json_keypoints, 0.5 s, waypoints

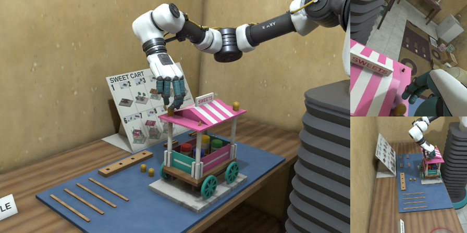R 390 -390 290, 0 0 -100, 9 100 0, 26, tips 15 27 125, 24 68 126, 6 68 125, -10 42 64, -21 39 58. Base. Camera 1022 394 617, -60 -72 -34, -78 63 3
{"arm": {"points": [389.7, -389.8, 410.3, 387.4, -412.4, 290.2, 391.8, -366.7, 290.3], "thumb": [15.2, 26.6, 124.6], "index": [23.9, 67.5, 125.8], "middle": [6.4, 67.6, 125.2], "ring": [-9.9, 41.6, 64.3], "little": [-21.4, 38.9, 57.7]}, "base": [0.0, 0.0, 0.000]}

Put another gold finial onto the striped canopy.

{"arm": {"points": [433.7, -432.2, 408.3, 426.5, -458.5, 288.1, 440.8, -404.7, 288.4], "thumb": [15.1, 21.7, 124.6], "index": [23.9, 72.5, 125.8], "middle": [6.4, 72.6, 125.2], "ring": [-9.9, 40.6, 65.3], "little": [-21.4, 38.9, 59.7]}, "base": [0.1, 0.0, 0.000]}
